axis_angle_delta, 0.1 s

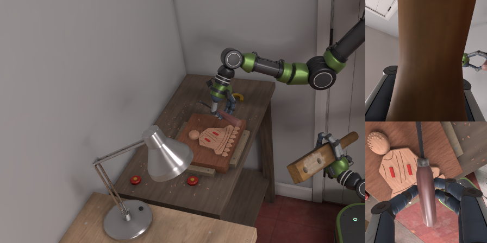R 698 -111 134, 0 0 -100, -70 -72 0, 22, tips 0 -19 145, 12 19 145, -12 20 146. L 348 72 159, 38 -60 70, 70 -31 -64, 0, tips 0 3 142, 12 0 142, -12 -12 145. Base. Camera 517 1301 1275, 19 -76 -63, -98 -11 -16

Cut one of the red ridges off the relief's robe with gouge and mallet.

right position: -0.1 0.6 0.1; rotation: 0.89 0.38 0.24 1.0; gripper: 0.7; thumb: 0.0 2.3 -1.0; index: 0.0 -2.1 -0.9; middle: 0.0 -1.9 -0.8
left position: 0.3 -0.2 0.4; rotation: 0.64 -0.68 -0.36 1.4; thumb: 0.0 -1.9 -1.1; index: 0.0 2.1 -1.4; middle: 0.0 0.0 0.0
base: 0.0 0.0 0.0
